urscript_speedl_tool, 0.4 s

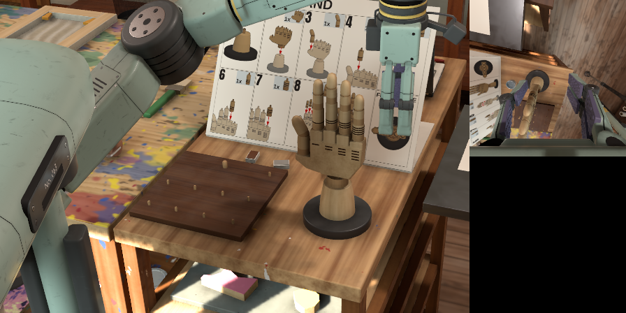R 204 558 1006, 0 100 0, -23 0 -97, 72. Base. Camera 799, -3 53 85, 100 6 0

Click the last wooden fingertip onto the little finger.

speedl(in_tool([0.021, 0.095, -0.014, 0.00, 0.00, 0.00]), a=5)
rq_move(86)
set_base([0.000, 0.000, 0.000])
